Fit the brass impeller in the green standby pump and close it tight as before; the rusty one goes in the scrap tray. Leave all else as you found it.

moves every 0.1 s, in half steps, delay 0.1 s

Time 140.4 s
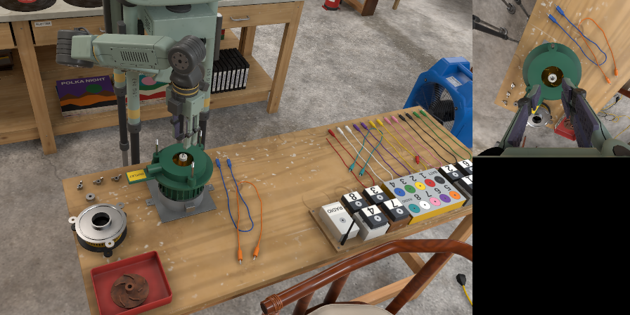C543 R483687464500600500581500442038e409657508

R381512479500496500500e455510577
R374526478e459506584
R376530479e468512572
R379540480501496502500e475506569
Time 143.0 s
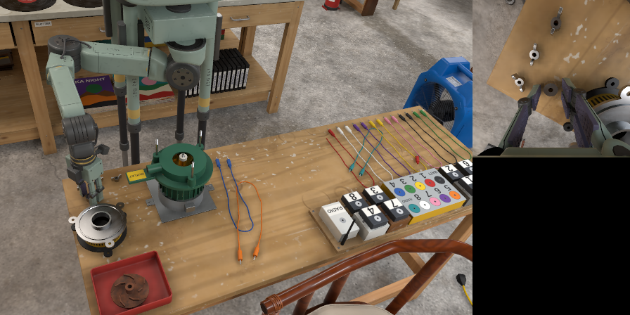C543 R423745453500600499586499449034e391684538

hold
R500500500
hold
hold
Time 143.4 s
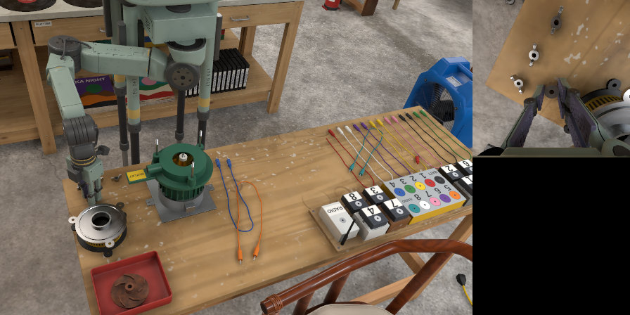C543 R423745453500600500586500449024e391684538

hold
R500500500500500500490
hold
hold
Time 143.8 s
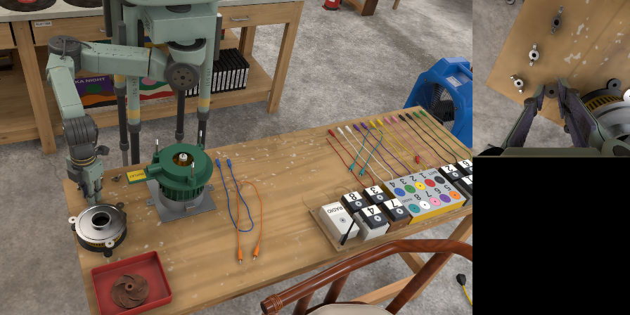C543 R423745453500600500586500449023e391684538

R500478500
R500454500
R500430500
R500420500500498500500
